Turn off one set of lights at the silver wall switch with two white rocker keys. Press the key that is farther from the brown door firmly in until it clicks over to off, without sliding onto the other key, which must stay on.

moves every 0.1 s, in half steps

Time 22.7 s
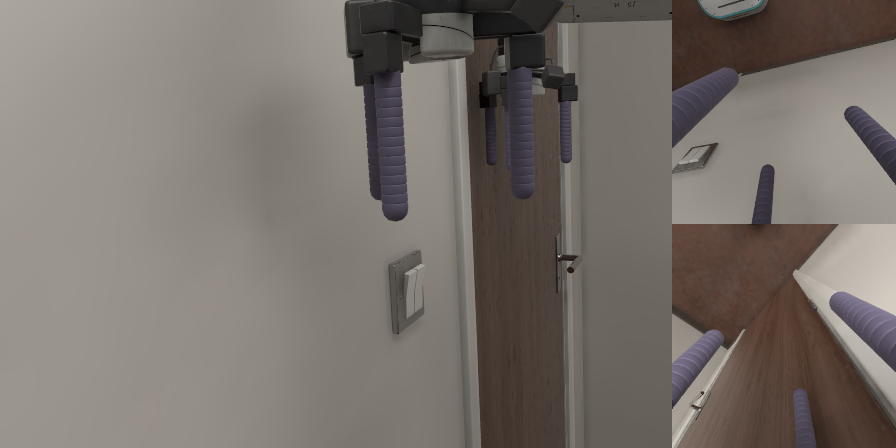C509 R573522499500600500452500412116e663475462 L520516368500600500452500412116e571488290

R502498498 L502498500500500500460
L506506517502500504460
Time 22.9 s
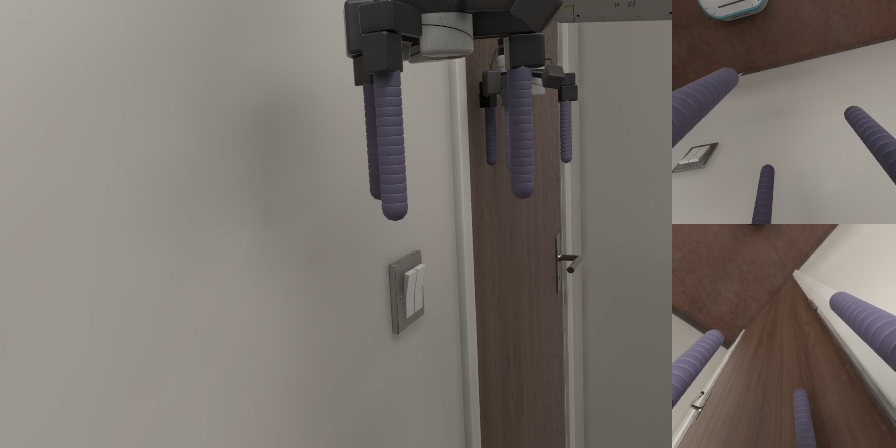C509 R573522499500600500452500412116e663475462 L520516368500600500452500412116e571488291

L510520543507502513460
R504500500 L515530570510504521460
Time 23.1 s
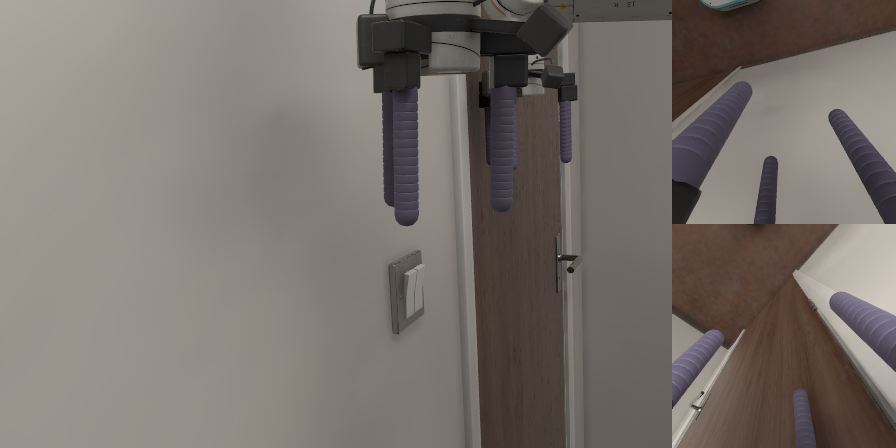C509 R573522499500600500452500412116e663475462 L521520374494600503452500412072e570489291

L517536586512504525460e475518512
L521540595514504525460e474518518
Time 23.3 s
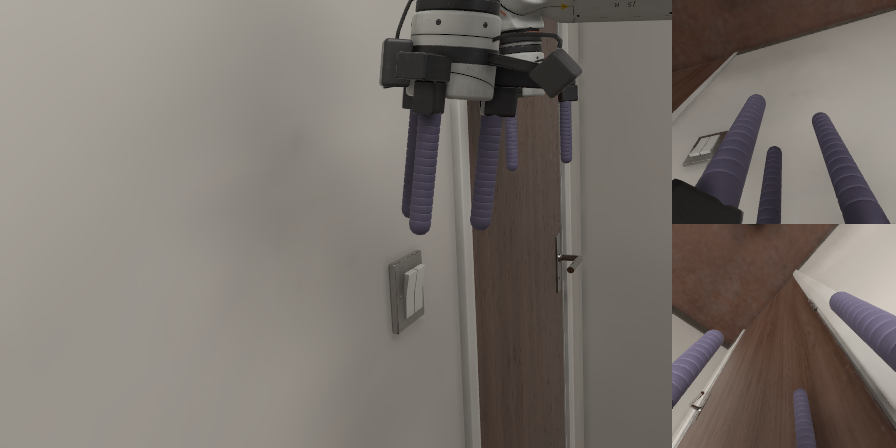C509 R573522499500600500452500412116e663475462 L523524384484598507450498413041e568490292

L519540594514504525460e478514524
L519538594513504527470e481510530
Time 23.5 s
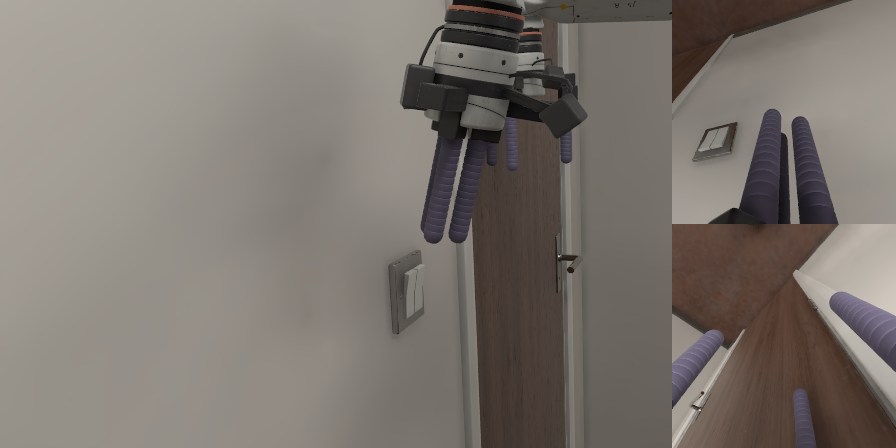C509 R573522499500600500452500412116e663475462 L524528392477597511450498414015e566492294

L519538594515504528500e482506534
L519540594515504528500e486504539
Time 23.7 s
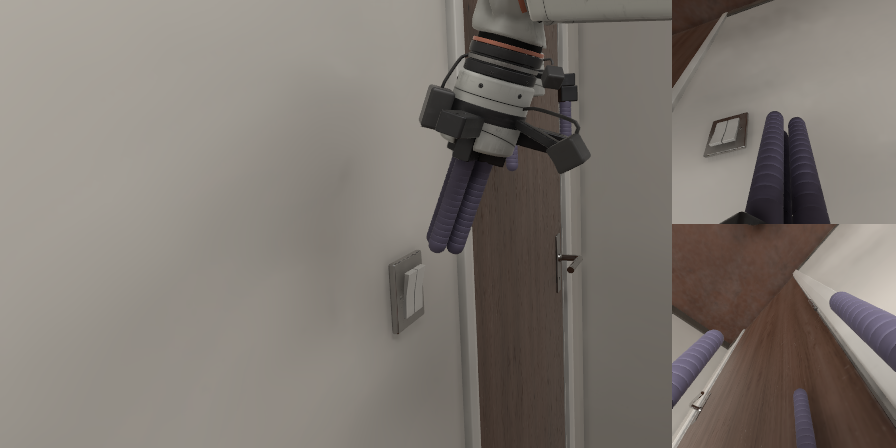C509 R573522499500600500452500412116e663475462 L527533405465592517448496414008e564492297

L521538595513506527500e487502547
L521538595513506527500e489502553
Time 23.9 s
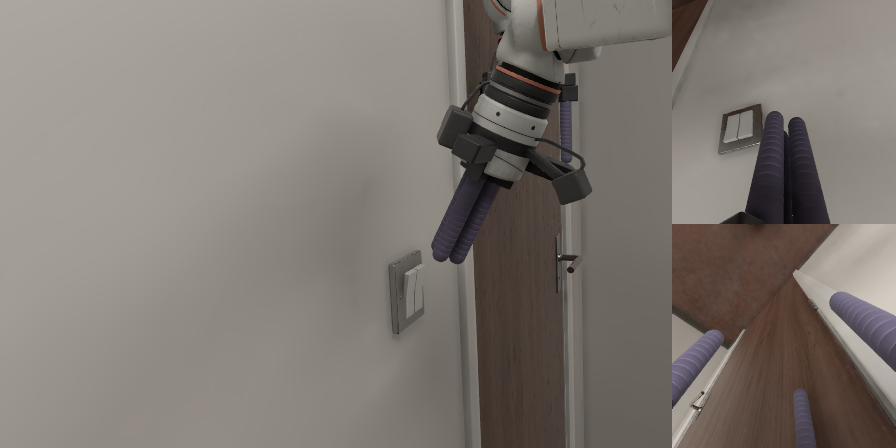C509 R573522499500600500452500412116e663475462 L528536413458589521447495415008e563492303

L519538594515504528500e492500558
L518532580514504523500e495500554
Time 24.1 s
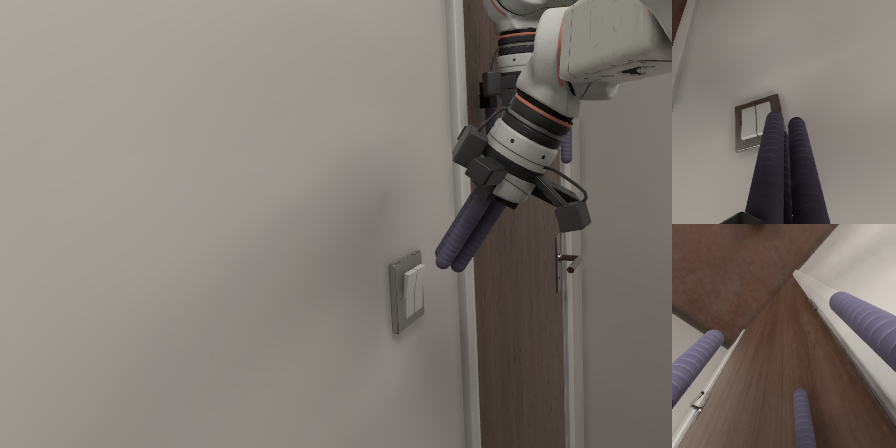C509 R573522499500600500452500412116e663475462 L530542426448581527447494416008e563491309

L514524560510504517500e495500546
L509514535507502511500e495502530
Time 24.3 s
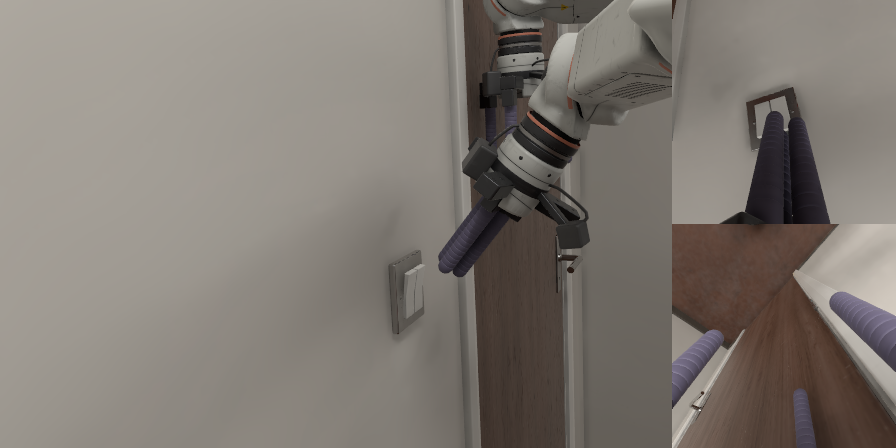C509 R573522500500600500452500412116e663475462 L532544432444577530446493416008e563491314

hold
L502498498
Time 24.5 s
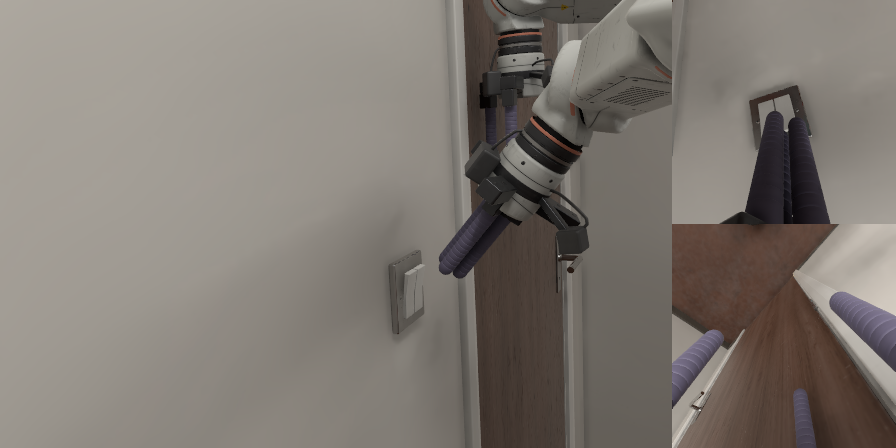C509 R573522500500600500452500412116e663474462 L532545433443577530446493416008e563491315

hold
hold
hold
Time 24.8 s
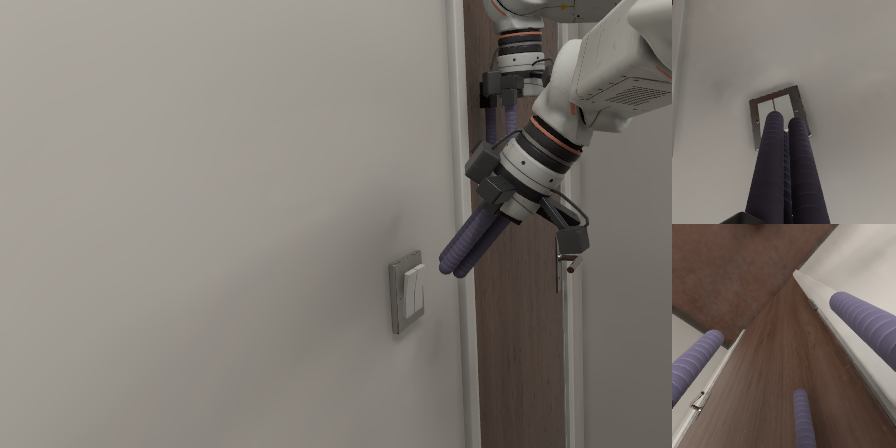C509 R573522499500600500452500412116e663474462 L532545433443577531446493416008e563491315

hold
L502498496
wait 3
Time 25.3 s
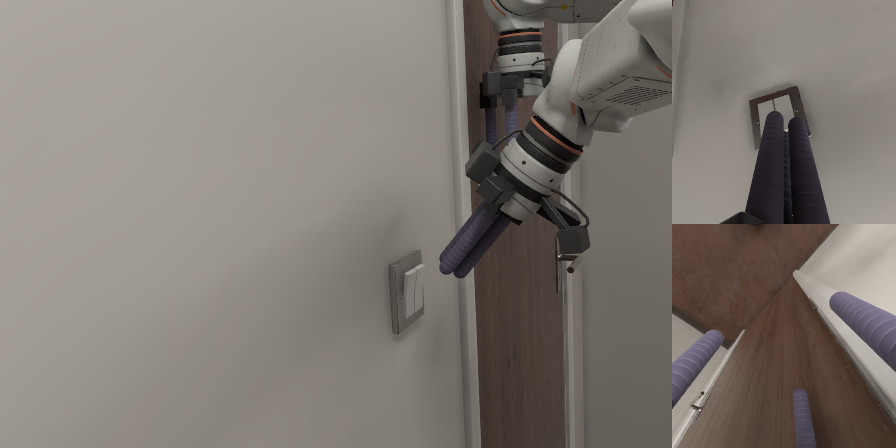C509 R573522499500600500452500412116e663474462 L532545433443577530446493416008e563491315

L490518503
L477538508
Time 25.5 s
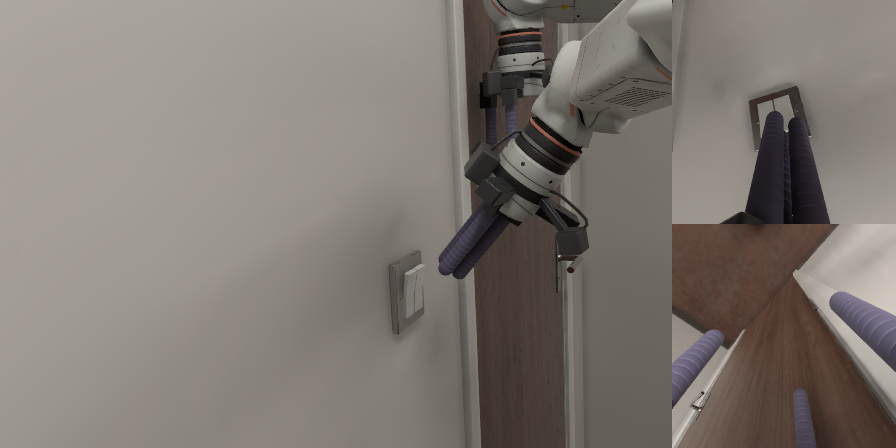C509 R573522499500600500452500412116e663474462 L531546433443577530446493416008e562491315

L469536513
L467522513e480524516
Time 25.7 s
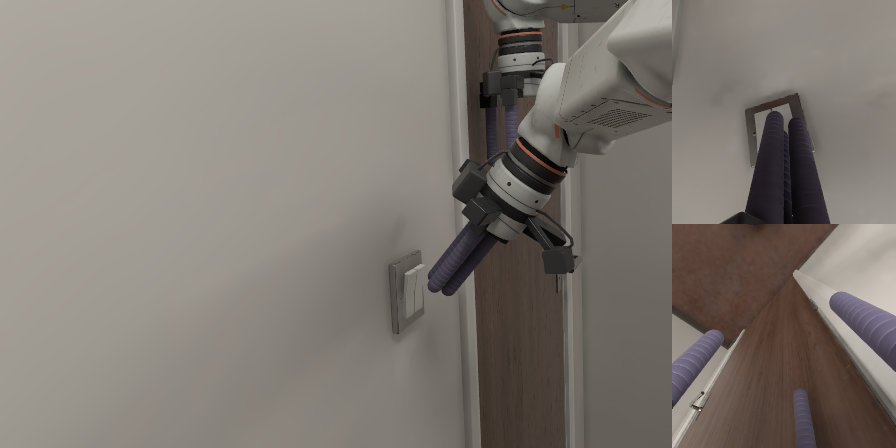C509 R573522499500600500452500412116e663475462 L527551435443577530446493416008e560493317

L473508511e482520514
L481500508e489514513
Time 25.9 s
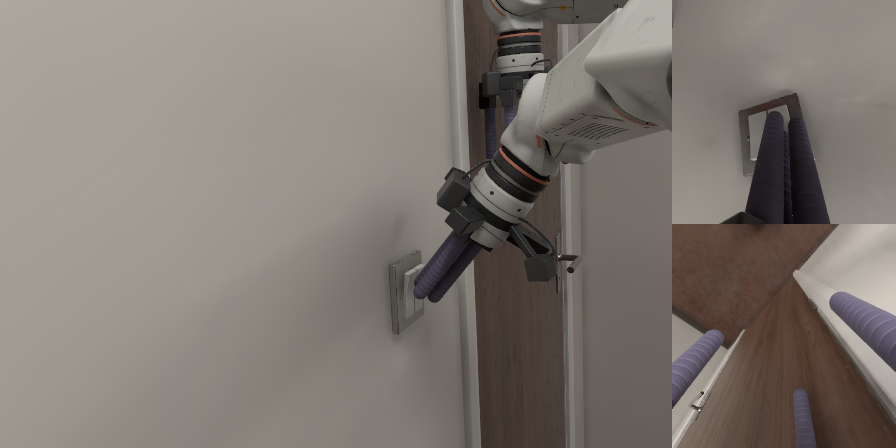C509 R573522500500600500452500412116e663475462 L524552436444577530446493416008e559495318

L485498507
L485498507
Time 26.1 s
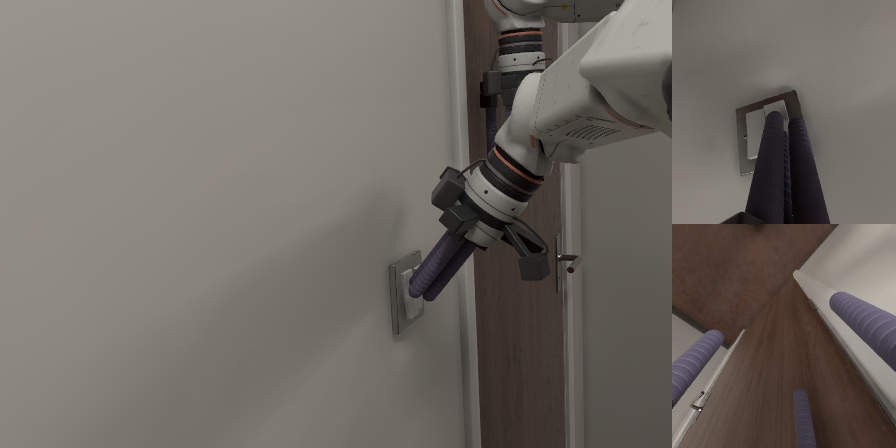C509 R573522499500600500452500412116e663475462 L523552436444577530446493416008e558496319

hold
hold
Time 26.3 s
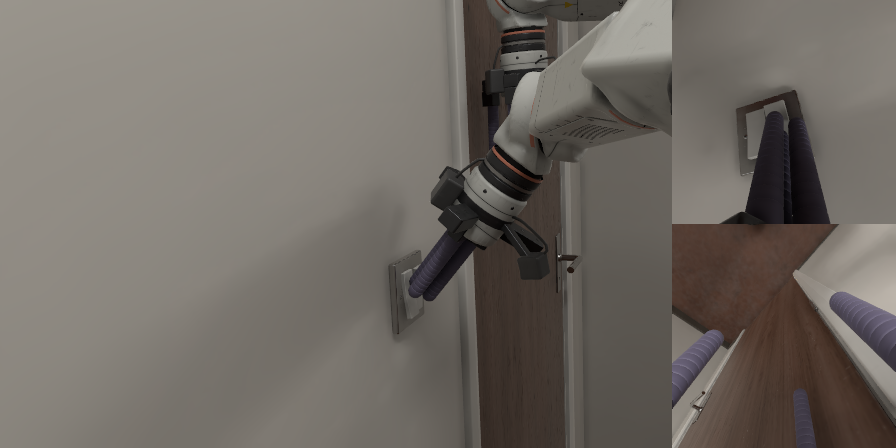C509 R574522499500600500452500412116e663475462 L523552436444577530445493416008e558496320

hold
R498500502
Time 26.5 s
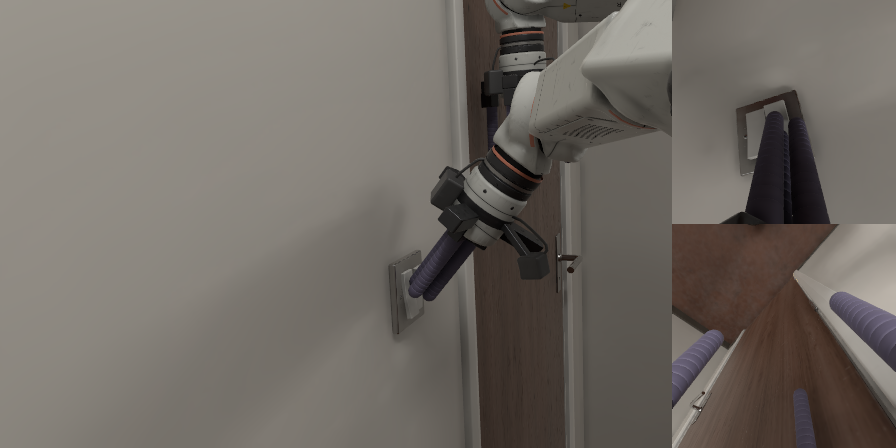C509 R573522499500600500452500412116e663475462 L523552436444577530445493416008e558496320

hold
L506498497
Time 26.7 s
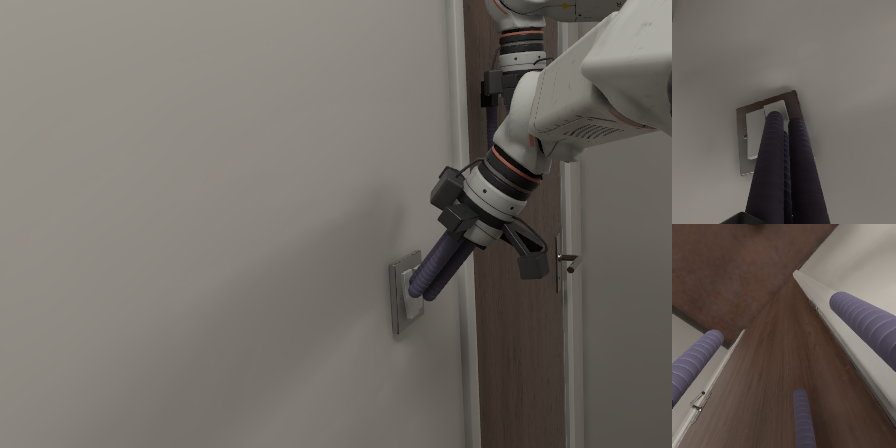C509 R573522499500600500452500412116e662475462 L523552436444577530445493417008e558496320

L534498481502498502540
L568492463500500502540e519478468
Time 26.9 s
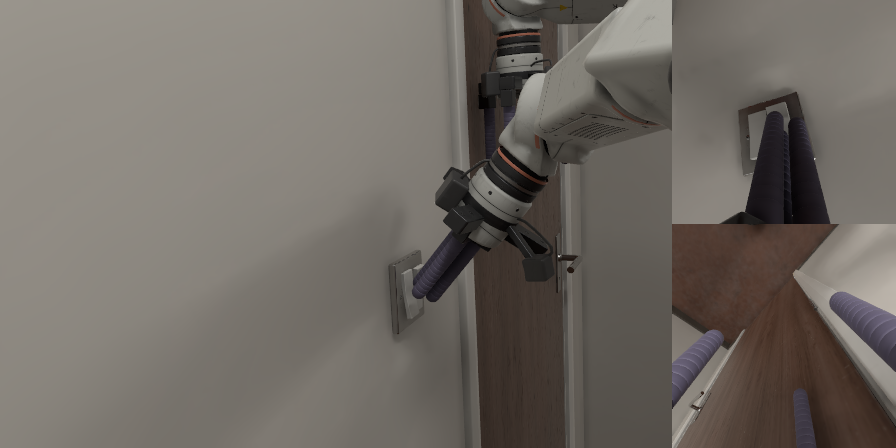C509 R572523500500600500452500412116e662475462 L525552436444577530446493416008e560494318

L590478449500500502540e524474460
R509492493 L592470447500500500540e528472463
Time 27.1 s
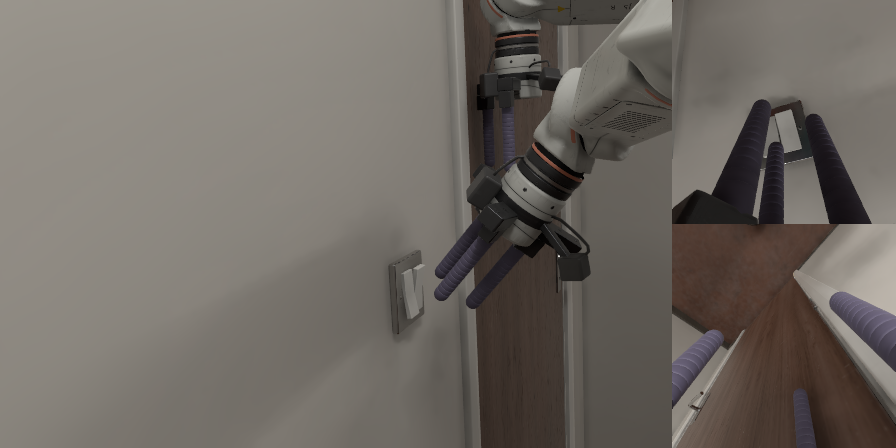C509 R572522500500600500452500412116e663475462 L535551431443576531446493416049e562491313

R505496494 L585470450500500500540e531472467
R500500498 L568476463500500498540e529476475
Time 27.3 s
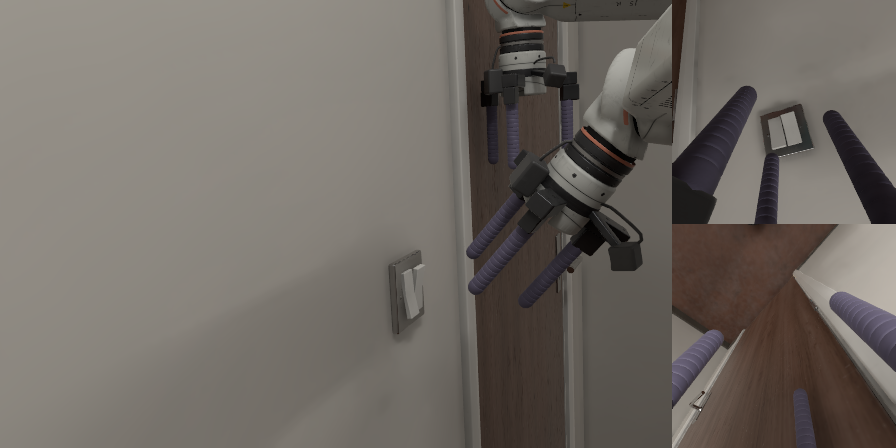C509 R573521499500600500452500412116e663475462 L542548426443576531446493416076e566488309

L551480473498498498527e522482482
L530488483e513490493
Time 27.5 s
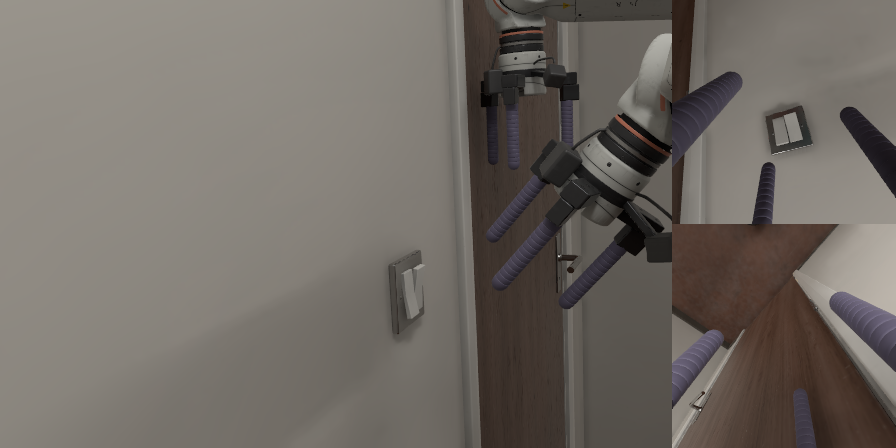C509 R573522499500600500452500412116e663475462 L550545422443576531446494416116e569486306

L513496493e504496498
hold
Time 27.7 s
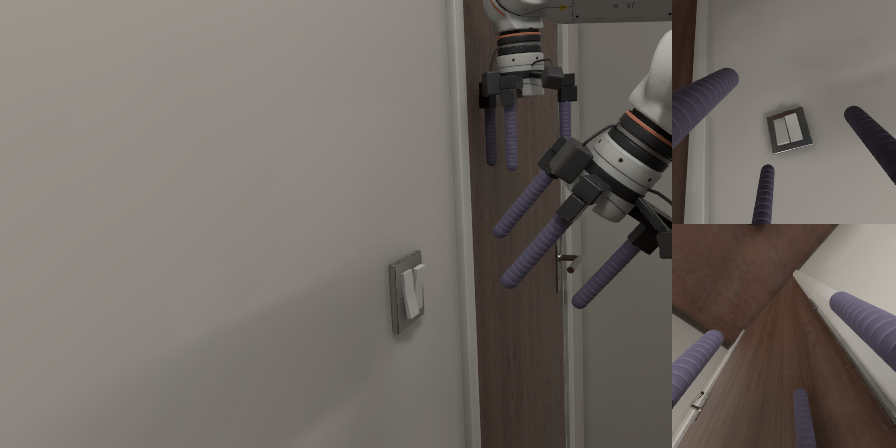C509 R573522500500600500452500412116e663475462 L551545421443576530446493416116e570485306

hold
L502498496
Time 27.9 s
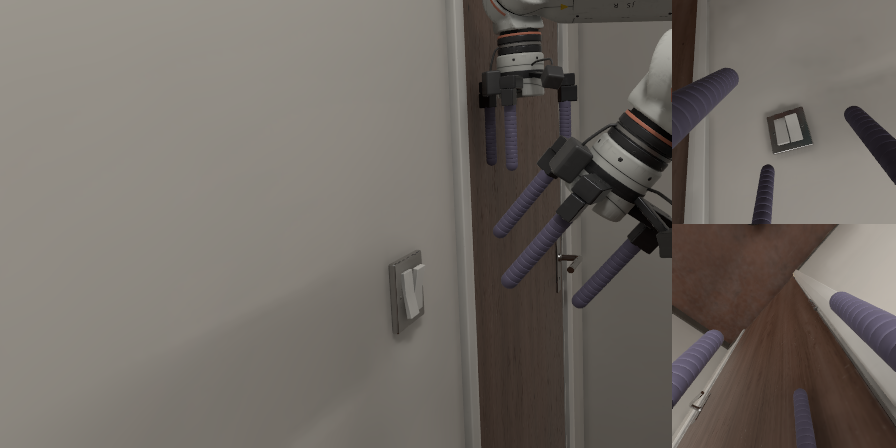C509 R573522499500600500452500412116e663475462 L551545421443577530446493416116e570485306

hold
hold
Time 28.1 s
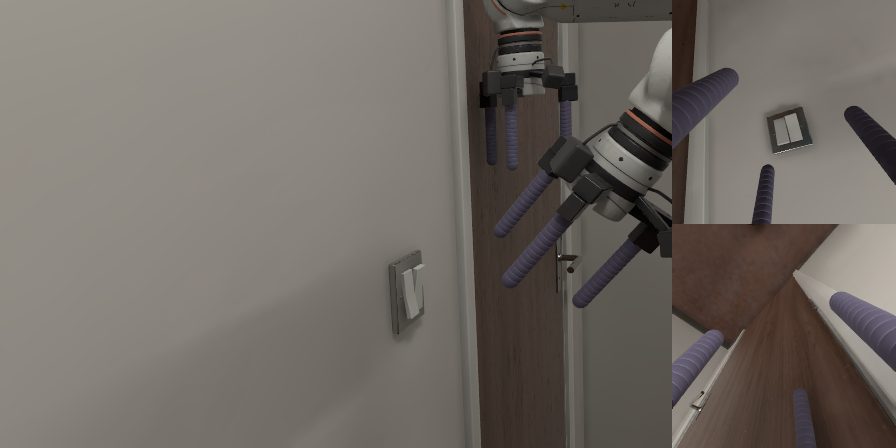C509 R573522499500600500452500412116e663475462 L551544421443577530446493416116e570485306

hold
hold
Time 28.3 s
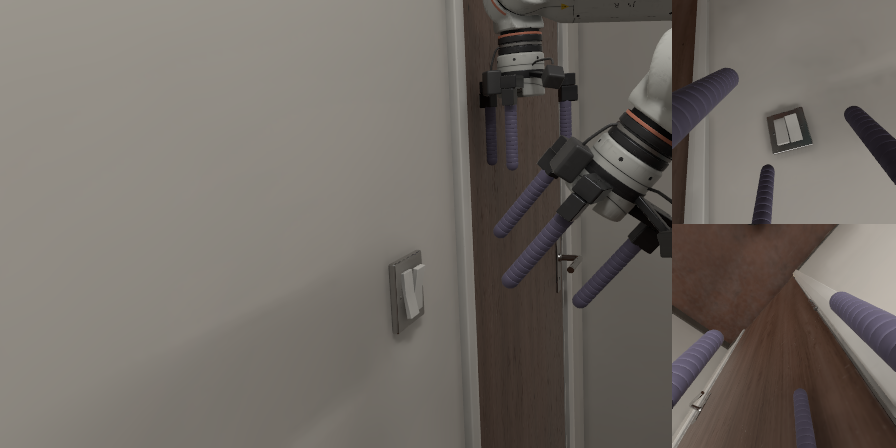C509 R573522499500600500452500412116e663475462 L551545421443577530446493416116e570485306

hold
hold
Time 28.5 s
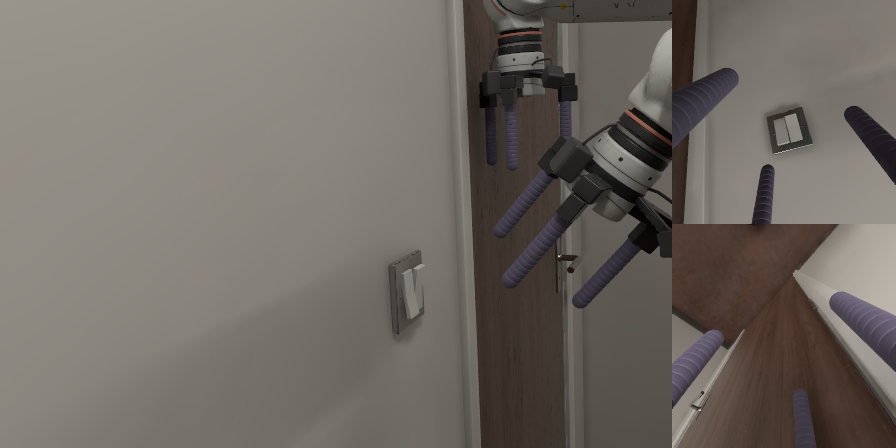C509 R573522499500600500452500412116e663475462 L551545421443577530446493416116e570485306

hold
hold
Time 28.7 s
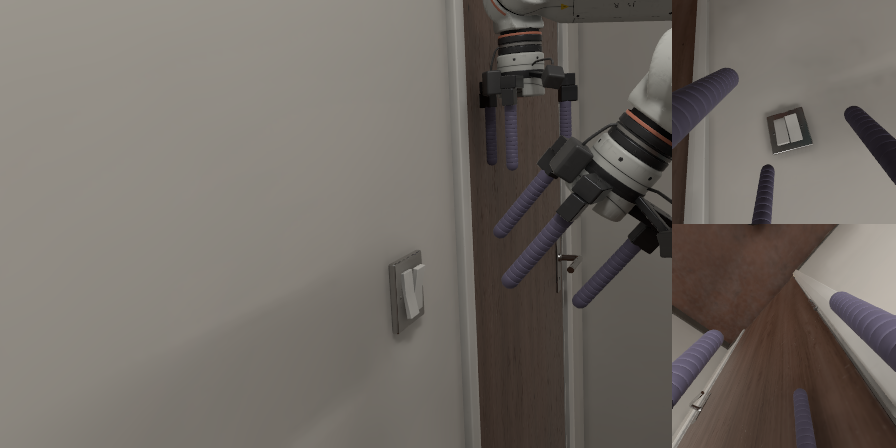C509 R573522499500600500452500412116e663475462 L551545421443577530446493416116e570485306

done
